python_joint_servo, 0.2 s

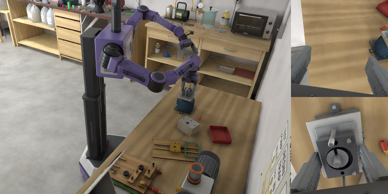R joints 73 19 105 80 32 119 -52, 543 -44 145, 0 0 -100, 94 -35 0, 66. L joints 155 70 17 113 118 31 -36, 561 281 272, 57 -51 -64, -66 -75 0, 94. Torso joints 787. Base. Camera 393 -1442 934, -8 84 -53, 99 13 6
right.servo_j([1.269, 0.328, 1.840, 1.399, 0.557, 2.074, -0.900])
right.gripper.move(0.066)
left.servo_j([2.698, 1.214, 0.303, 1.968, 2.060, 0.547, -0.631])
left.gripper.move(0.094)
torso.move(0.787)
base.move(0.000, 0.000, 0.000)

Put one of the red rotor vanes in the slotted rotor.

right.servo_j([1.309, 0.334, 1.840, 1.411, 0.574, 2.111, -0.910])
right.gripper.move(0.071)
left.servo_j([2.700, 1.215, 0.301, 1.968, 2.059, 0.547, -0.630])
